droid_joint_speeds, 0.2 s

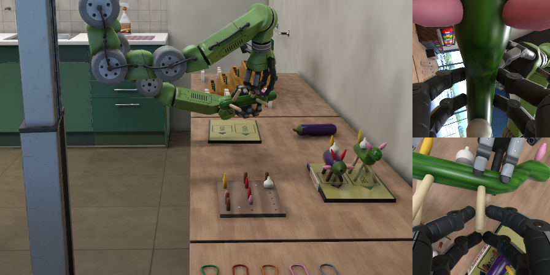R joints -3 7 71 43 140 149 100, 578 -91 268, 9 33 -94, 84 48 25, 11, tips 18 -14 145, 18 13 145, -18 9 146, -18 -7 146. L joints 1 13 17 47 143 -103 100, 567 -25 228, 18 -93 33, -17 30 94, 28, tips 19 22 145, 18 -23 146, -18 -23 146, -18 21 145. Torso joints 779. Base. Camera 142 -1916 646, 14 95 -27, 99 -14 0

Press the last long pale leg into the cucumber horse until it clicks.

[0.14, 0.10, 0.15, -0.22, -0.11, 0.17, -0.25, 0.78, 0.000, -0.038, 0.004, 0.000, 0.040, 0.004, 0.000, 0.046, 0.004, 0.000, -0.056, 0.004, 0.00, 0.00, 0.00, 0.00, 0.00, 0.00, 0.00, 0.89, 0.000, 0.000, 0.000, 0.000, 0.000, 0.000, 0.000, 0.000, 0.000, 0.000, 0.000, 0.000, 0.000, 0.000, 0.000, 0.00]
